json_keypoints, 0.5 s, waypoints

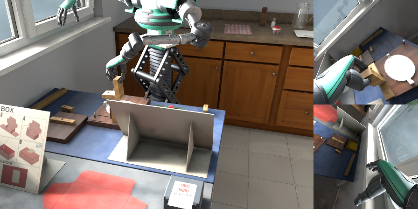R 399 -332 1158, 0 -1 -100, 98 21 0, 96, tips 15 -12 123, 21 106 124, 4 106 125, -13 107 122, -28 104 102. L 520 261 999, 0 0 -100, -47 88 0, 17, tips 15 -31 124, 24 -63 126, 6 -63 125, -10 -43 56, -22 -42 51. Base. Camera 1292 1301 1542, -62 -63 -46, -71 70 0
{"right": {"points": [398.8, -331.2, 1277.5, 342.4, -344.0, 1157.5, 455.9, -320.2, 1157.6], "thumb": [15.0, -12.1, 123.1], "index": [21.1, 105.7, 124.2], "middle": [4.0, 106.3, 125.3], "ring": [-12.5, 106.7, 121.6], "little": [-28.1, 104.4, 102.2]}, "left": {"points": [520.9, 261.5, 1119.1, 511.8, 277.5, 999.2, 529.1, 245.1, 999.1], "thumb": [14.8, -31.2, 124.0], "index": [24.2, -62.7, 125.6], "middle": [6.0, -63.2, 124.7], "ring": [-10.3, -43.3, 55.9], "little": [-22.1, -42.2, 50.7]}, "base": [0.0, 0.0, 0.000]}

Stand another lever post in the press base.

{"right": {"points": [398.5, -330.9, 1277.7, 342.1, -343.5, 1157.7, 455.7, -319.9, 1157.8], "thumb": [14.9, -12.0, 123.1]}, "left": {"points": [571.4, 202.2, 1053.5, 566.2, 212.0, 933.5, 577.4, 192.0, 933.6], "thumb": [19.8, -55.2, 115.0], "index": [21.7, -47.5, 120.2], "middle": [5.5, -52.6, 120.2], "ring": [-10.7, -42.8, 55.6], "little": [-21.5, -41.7, 51.0]}, "base": [0.1, 0.1, 0.000]}
